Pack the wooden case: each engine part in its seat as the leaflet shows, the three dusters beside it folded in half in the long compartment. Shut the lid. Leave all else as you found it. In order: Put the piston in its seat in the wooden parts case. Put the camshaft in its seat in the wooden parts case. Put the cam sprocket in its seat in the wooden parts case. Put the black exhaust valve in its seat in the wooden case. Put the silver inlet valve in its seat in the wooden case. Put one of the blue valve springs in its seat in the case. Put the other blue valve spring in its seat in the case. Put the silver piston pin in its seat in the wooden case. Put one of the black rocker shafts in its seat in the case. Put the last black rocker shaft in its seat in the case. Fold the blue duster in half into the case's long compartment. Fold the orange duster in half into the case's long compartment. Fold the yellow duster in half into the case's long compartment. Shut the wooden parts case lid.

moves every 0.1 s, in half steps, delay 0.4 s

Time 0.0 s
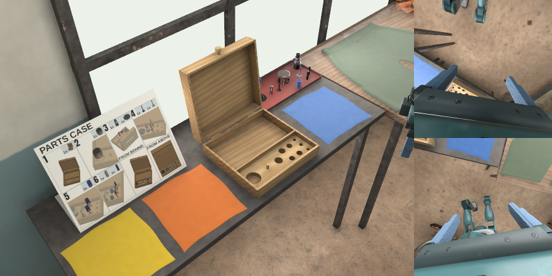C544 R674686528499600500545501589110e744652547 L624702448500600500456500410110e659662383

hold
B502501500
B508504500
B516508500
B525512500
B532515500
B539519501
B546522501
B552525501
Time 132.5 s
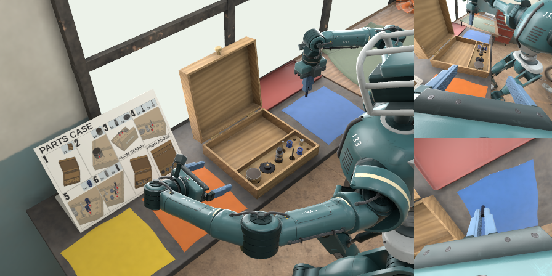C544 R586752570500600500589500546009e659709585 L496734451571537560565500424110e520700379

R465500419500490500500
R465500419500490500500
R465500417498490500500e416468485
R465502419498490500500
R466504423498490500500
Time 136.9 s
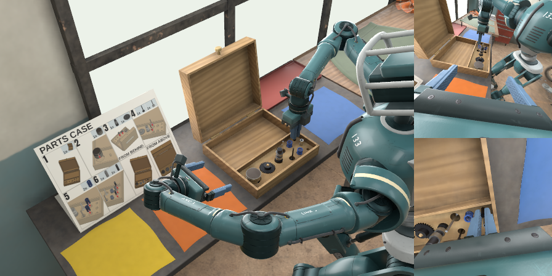C544 R568767524500600500577500564009e614700581 L496734451571537560565500424110e520700379

R500500500
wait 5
R500500500500500500510
R500500500500498500506
hold
hold
hold
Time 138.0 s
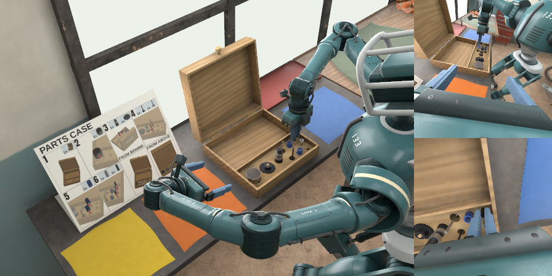C544 R568767524500600500577500564009e614700581 L496734451571537560565500424110e520700379

hold
R500490500
R500478500
R498456500
R501440504500502500500
R507434517500504500500
R514444534500506500503
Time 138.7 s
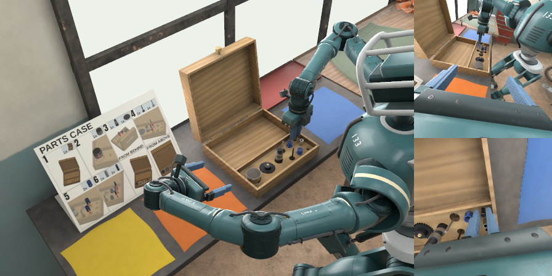C544 R568766524500600500576500565015e614700581 L496734451571537560565500424110e520700379

R525464557500512500500
R532482575500518500500e585510521
R538492587500518500500
R539494589502518500504
R539496589502518500500
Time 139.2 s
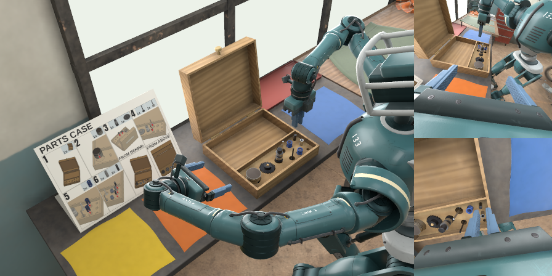C544 R569752527500600500578500563017e620696582 L496734450571537560565500424110e520700379

R537496589502518500500
R533498590500518500500
R529502590500516500500
R527504593502512500500
R525506593502510500500
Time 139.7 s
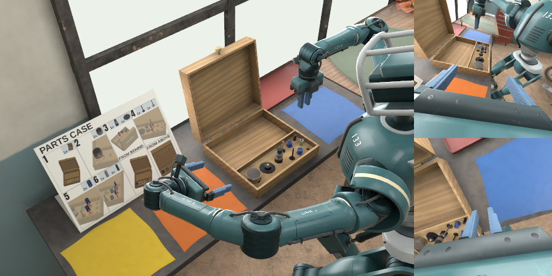C544 R579749549500600500587500550022e644702586 L496734450571537560565500424110e520700379

R523508593502510500500
R521508594502510500500
R521506594502510500500
R521506594500510500500
R523508593500510500500
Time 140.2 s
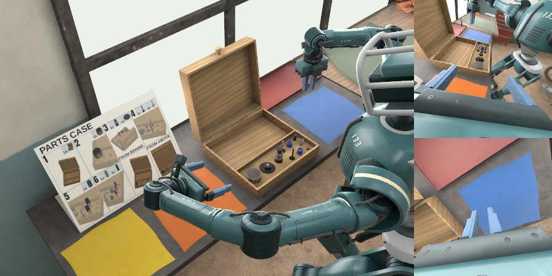C544 R587750573499600500593501538022e660709585 L496734450571537560565500424110e520700378

R523508595502510500500
R521508594502510500500
R521506594502508500500
R521506594502508500500
R521508592502510500500e480488504
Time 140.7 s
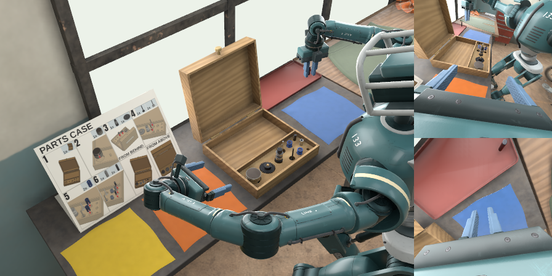C544 R593752598500600499596501529022e665713584 L496734451571537560565500424110e520700378

R516518578502510500500
R511526561
R506536533502502500500
R500536512
R500526502
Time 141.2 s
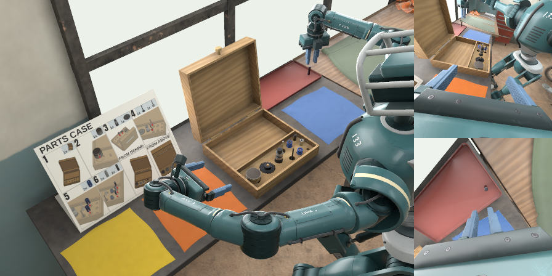C544 R600754622500600500598500521022e663712584 L496734451571537560565500424110e520700379

R500514500
hold
hold
hold
hold
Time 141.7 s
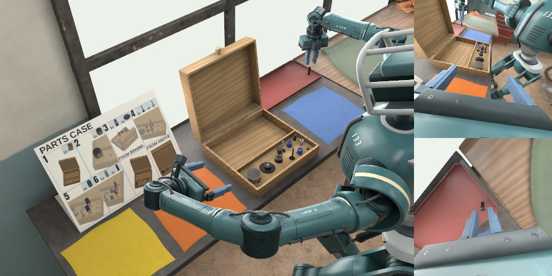C544 R602762631500600500598500518022e661712585 L496734450571537560565500424110e520700379

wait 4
R500504500
R498510500498500500500
R498518500
R498524500
R500524500
R500518500
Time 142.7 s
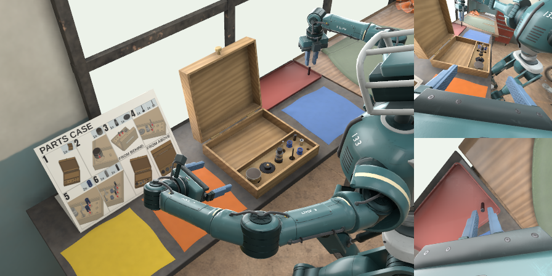C544 R602763631500600501598500518022e661712585 L496734450571537560565500424110e520700379

R500510500
R500504500
R500502500
hold
hold
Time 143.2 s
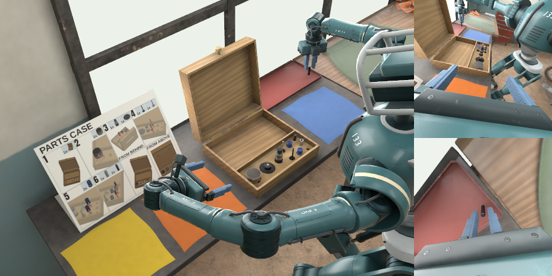C544 R601768631500600500598500518022e660713585 L496734451571537560565500424110e520700379

R500500500500500500478
hold
hold
hold
hold
hold
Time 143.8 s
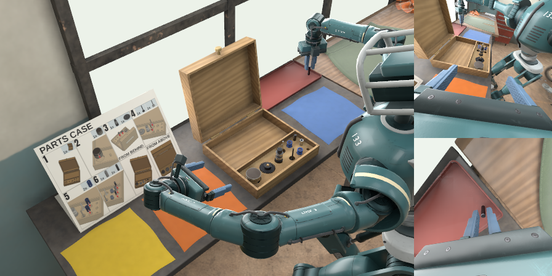C544 R601768631500600500598500518013e660713585 L496734451571537560565500424110e520700379

R500490498
R499478496
R501460494
R500444488
R497442474
R494448458500496500500
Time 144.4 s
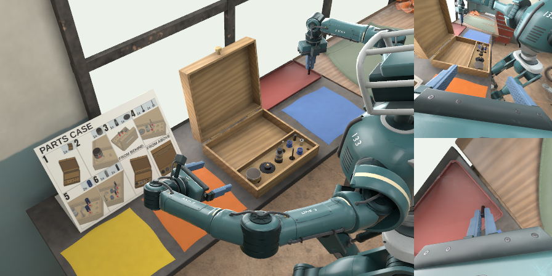C544 R601767631500600500598500518009e661713585 L496734451571537560565500424110e520700379

R493466438500492500500
R490484425498488500500
R487494415498486500500
R486498411498488500500
R486498411498488500500
